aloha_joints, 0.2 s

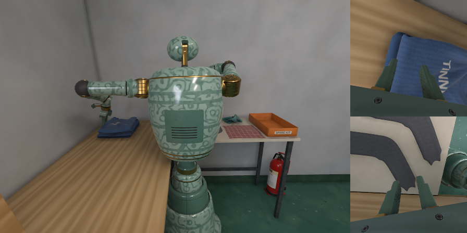R joints 113 14 -105 90 142 -105 -8, 459 -51 1058, -8 -11 -99, -92 -38 12, 30. L joints 79 108 -96 108 -134 66 90, 307 648 939, 22 35 -91, 97 6 25, 41. Torso joints 346. Base. Camera -863 -36 1357, 95 10 -31, 9 -99 -4
[1.377, 1.877, -1.668, 1.878, -2.345, 1.154, 1.577, 0.38, 1.977, 0.247, -1.833, 1.564, 2.483, -1.841, -0.139, 0.27, 0.346, 0.000, 0.000, 0.000]

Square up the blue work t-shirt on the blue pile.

[1.370, 1.807, -1.639, 1.862, -2.357, 1.182, 1.570, 0.38, 1.977, 0.247, -1.833, 1.564, 2.483, -1.840, -0.139, 0.27, 0.346, 0.000, 0.000, 0.036]
